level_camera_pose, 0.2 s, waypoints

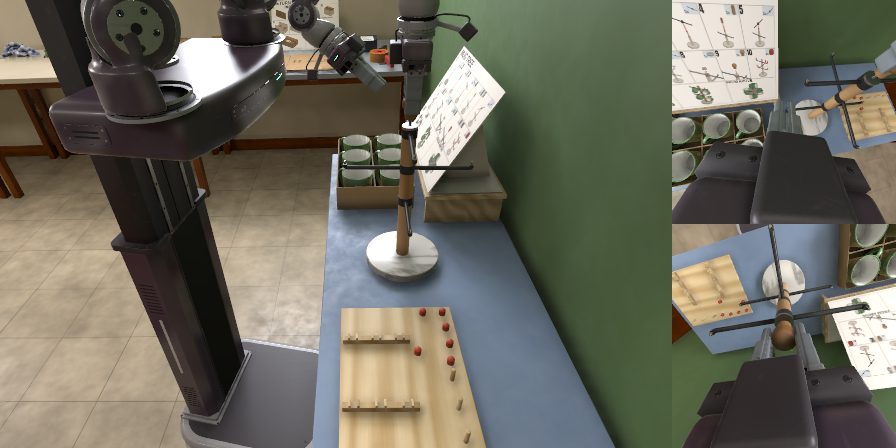R 133 295 798, -1 100 0, 7 0 100, 32. L 85 317 990, 73 63 -25, -32 0 -95, 4. Base. Camera 686, -2 58 81, 100 4 0
R533574450499600500507500600032 L521579498573563475468500405004 B500500500

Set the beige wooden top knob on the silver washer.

R533575450499600500507500600018 L521579497573563475468500405007
